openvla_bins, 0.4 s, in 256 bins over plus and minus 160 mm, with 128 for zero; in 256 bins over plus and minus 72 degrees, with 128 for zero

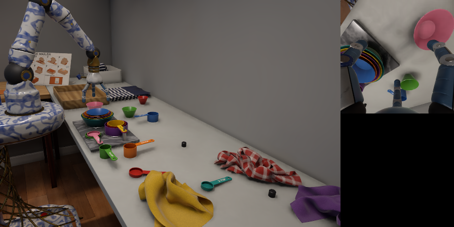R -428 -89 1384, -5 95 31, 60 -22 77, 133, tips 0 -74 146, 64 37 146, -65 37 147. Base. Camera 503, 4 -94 -33

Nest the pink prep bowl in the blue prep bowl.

102 111 193 129 105 120 238 128 128 128 128 128 128 128 128 128 128 128 128
